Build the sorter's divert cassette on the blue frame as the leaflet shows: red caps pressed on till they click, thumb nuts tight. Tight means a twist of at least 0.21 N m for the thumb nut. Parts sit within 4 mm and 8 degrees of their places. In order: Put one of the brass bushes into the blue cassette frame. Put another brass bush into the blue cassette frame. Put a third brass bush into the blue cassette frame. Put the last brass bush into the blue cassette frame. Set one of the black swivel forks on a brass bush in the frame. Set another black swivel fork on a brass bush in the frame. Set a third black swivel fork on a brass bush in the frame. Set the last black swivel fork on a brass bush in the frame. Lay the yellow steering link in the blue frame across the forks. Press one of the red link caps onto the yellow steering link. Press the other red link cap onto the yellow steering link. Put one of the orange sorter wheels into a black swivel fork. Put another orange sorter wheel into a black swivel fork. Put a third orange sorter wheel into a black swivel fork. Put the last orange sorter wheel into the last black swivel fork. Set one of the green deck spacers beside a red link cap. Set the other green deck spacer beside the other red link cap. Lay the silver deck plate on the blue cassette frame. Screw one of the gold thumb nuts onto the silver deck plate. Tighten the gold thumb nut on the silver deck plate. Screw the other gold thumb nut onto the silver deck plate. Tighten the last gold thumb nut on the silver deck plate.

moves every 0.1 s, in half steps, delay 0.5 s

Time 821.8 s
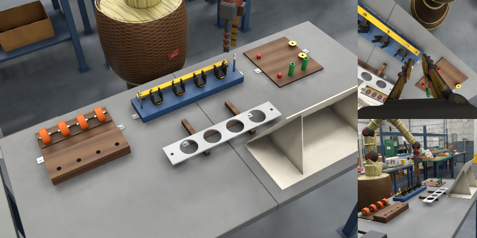C547 R539711542498600498548502588028e486567590

R541536520499528496500
R522532513501516496500
R507524505502508498500
R500512500
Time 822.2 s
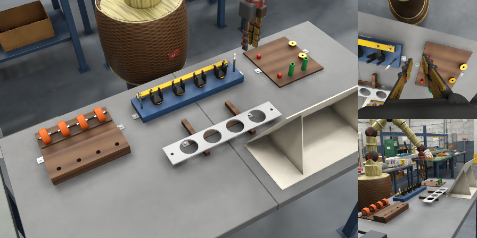C547 R557720551499600499579501562028e499573589

R498504500500500498500
hold
hold
hold
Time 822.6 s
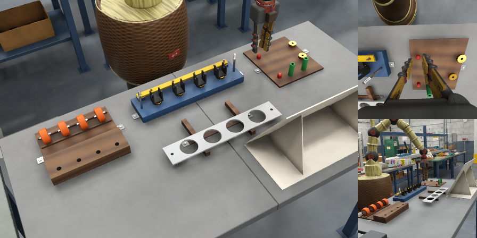C547 R565727555499600500588501548028e506578588

hold
hold
R496496499
R495498497
